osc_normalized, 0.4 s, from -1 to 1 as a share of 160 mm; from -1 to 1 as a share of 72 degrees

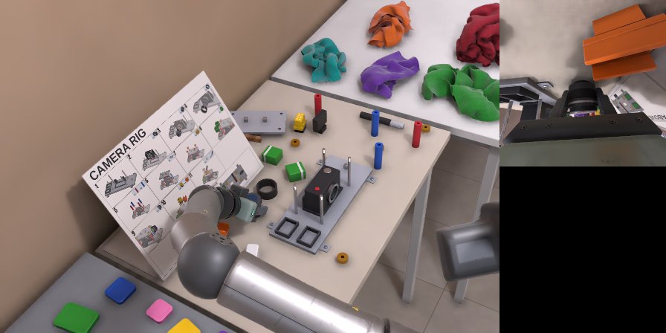R 608 -321 23, 0 -71 -71, 100 0 0, 49. Base. Camera -17 444 1063, 46 -57 -68, -83 -55 -10

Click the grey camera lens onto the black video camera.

[-0.106, -0.049, 0.390, 0.000, 0.000, 0.000, 0.30, 0.000, 0.000, 0.000]
